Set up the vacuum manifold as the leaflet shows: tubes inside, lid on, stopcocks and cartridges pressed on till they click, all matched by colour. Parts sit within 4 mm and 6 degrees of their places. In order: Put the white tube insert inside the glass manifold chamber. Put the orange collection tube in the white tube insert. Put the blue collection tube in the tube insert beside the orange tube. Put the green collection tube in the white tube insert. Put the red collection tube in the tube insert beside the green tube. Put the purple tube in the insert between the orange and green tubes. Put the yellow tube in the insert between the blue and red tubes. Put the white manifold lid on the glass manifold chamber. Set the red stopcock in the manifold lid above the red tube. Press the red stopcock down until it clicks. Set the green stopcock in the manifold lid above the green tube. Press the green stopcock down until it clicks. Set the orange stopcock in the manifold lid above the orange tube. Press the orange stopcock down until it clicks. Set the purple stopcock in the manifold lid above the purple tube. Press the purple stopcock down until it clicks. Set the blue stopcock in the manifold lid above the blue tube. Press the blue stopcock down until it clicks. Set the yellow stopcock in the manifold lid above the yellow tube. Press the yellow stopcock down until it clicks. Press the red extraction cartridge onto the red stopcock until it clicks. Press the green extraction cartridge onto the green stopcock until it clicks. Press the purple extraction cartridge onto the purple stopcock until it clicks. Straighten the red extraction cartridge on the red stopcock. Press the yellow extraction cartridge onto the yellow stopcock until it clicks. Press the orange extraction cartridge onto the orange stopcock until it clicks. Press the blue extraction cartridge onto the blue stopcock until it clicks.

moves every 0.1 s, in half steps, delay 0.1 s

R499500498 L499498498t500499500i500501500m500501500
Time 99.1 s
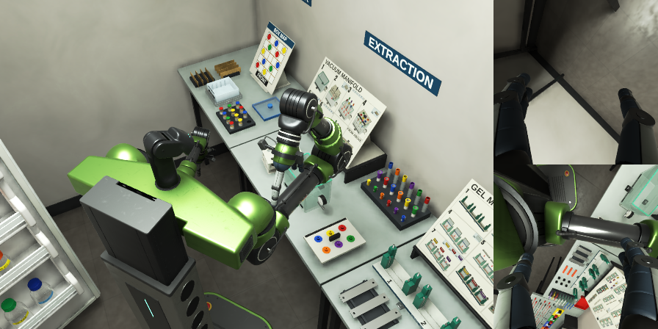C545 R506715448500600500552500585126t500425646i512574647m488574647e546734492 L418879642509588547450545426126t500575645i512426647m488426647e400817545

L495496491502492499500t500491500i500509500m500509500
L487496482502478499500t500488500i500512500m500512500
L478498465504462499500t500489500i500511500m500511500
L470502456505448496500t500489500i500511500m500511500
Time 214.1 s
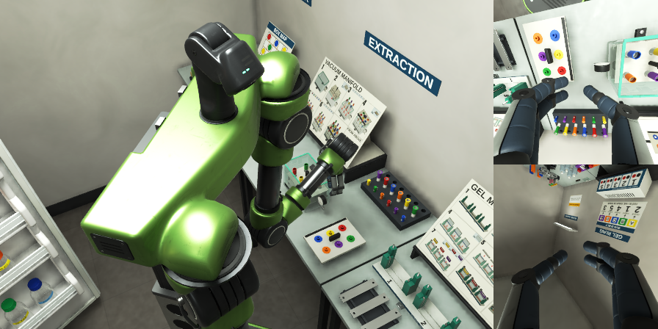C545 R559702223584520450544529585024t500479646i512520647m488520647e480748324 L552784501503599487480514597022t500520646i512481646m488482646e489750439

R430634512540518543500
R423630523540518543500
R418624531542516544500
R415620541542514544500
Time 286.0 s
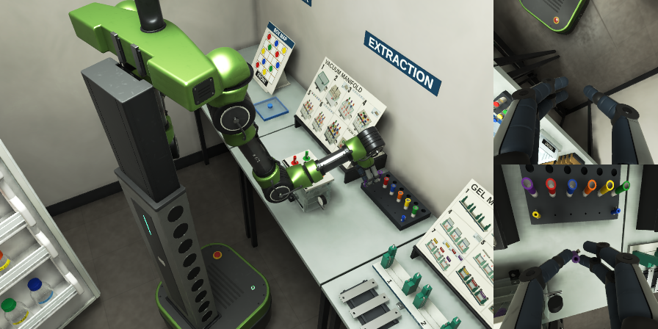C545 R584793519524596485535477409011t500487646i512519646m488510647e496761489 L375798632513599496405514530022t500520646i512481646m488482646e399763547

R419454541502544499500
R419456541502544499500
R418458544503544501500
R418460544503544501500
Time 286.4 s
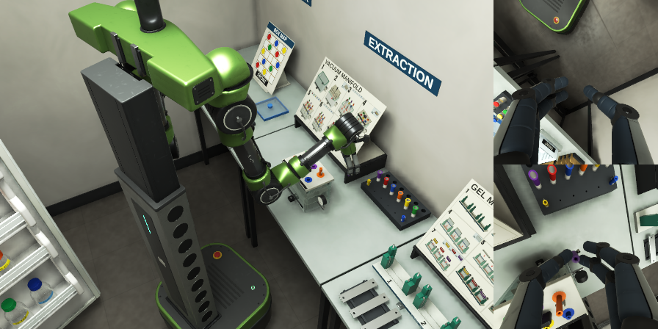C545 R570785527519596480509478403011t500487646i512519646m488510647e487763489 L375798632513599496405514530022t500520646i512481646m488482646e399763547

R416462545502544499500
R416466543502544499500
R414474543502544499500
R418492542502544499500
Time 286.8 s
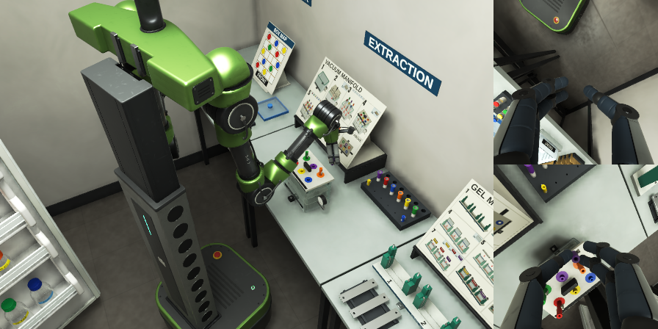C545 R554778535514596476482479404011t500487646i512519646m488510647e481764489 L375798632513599496405514530022t500520646i512481646m488482646e399763547

R425510539502542499500
R450532525501532502500
R475542512501520502500
R492534501
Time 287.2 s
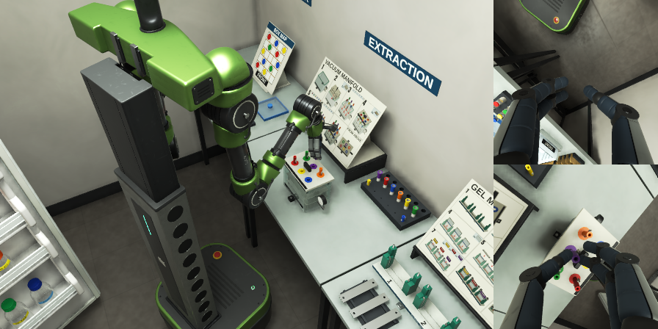C545 R543781542508596474460479411011t500487646i512519646m488510647e476765487 L375798632513599496405514530022t500520646i512481646m488482646e399763547

hold
hold
hold
hold
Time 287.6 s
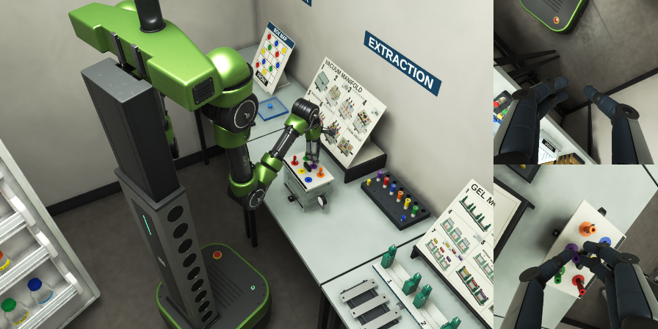C545 R542784542507596474458479412011t500487646i512519646m488510647e476765486 L375798632513599496405514530022t500520646i512481646m488482646e399763547

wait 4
R499500498
hold
hold
hold
R497504497502502493500
R495510498502502489500
R495516498
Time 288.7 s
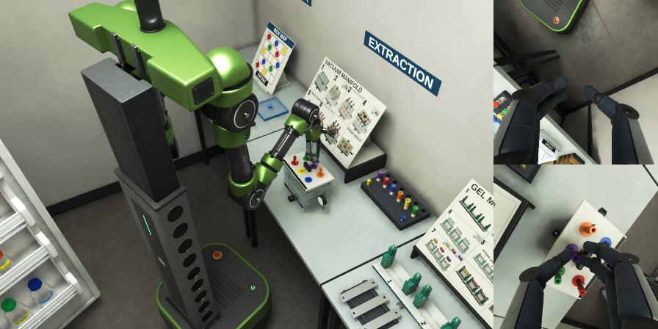C545 R542785542509596474457481412011t500487646i512519646m488510647e474765485 L375798632513599496405514530022t500520646i512481646m488482646e399763547

R497518499
R497514499
hold
hold
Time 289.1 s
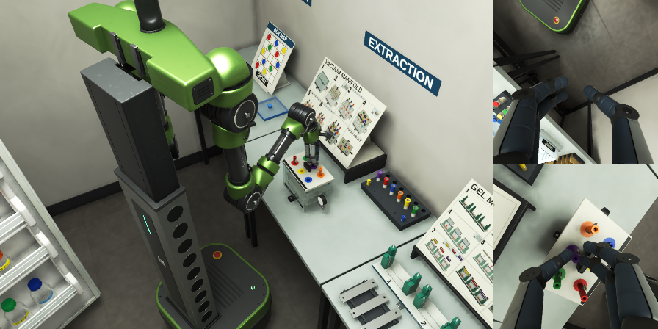C545 R542788542512596475456482412011t500487646i512519646m488510647e473765483 L375798632513599496405514530022t500520646i512481646m488482646e399763547

R499500498
hold
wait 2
Rt500500499m500499500
Rt500501500m500499500
